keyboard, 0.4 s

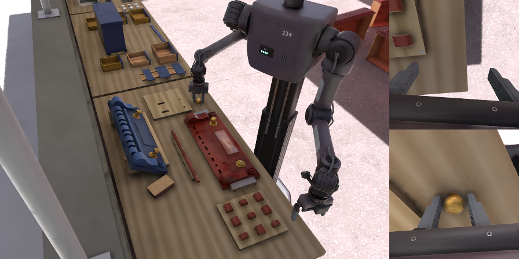R 35 1117 1454, 1 100 0, 99 -1 -14, 40. L 445 1039 640, 0 100 0, 98 0 20, 110. Base. Camera 1137, 1 68 73, 100 -1 0

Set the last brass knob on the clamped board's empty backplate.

R> x40
